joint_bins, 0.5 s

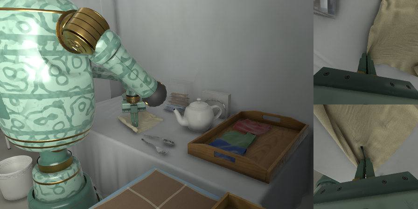R joints 49 11 -74 87 77 -107 51, 404 -8 24, 2 3 -100, 78 -63 -1, 5. L joints 56 25 -70 69 69 -75 -25, 575 158 24, 28 -9 -96, -96 -1 -28, 2. Torso joints 347. Base. Camera -332 -884 495, 68 66 -31, 69 -72 -5

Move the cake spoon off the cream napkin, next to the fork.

126 137 127 141 129 125 133 10 128 128 128 128 128 128 128 7 128 128 128 128
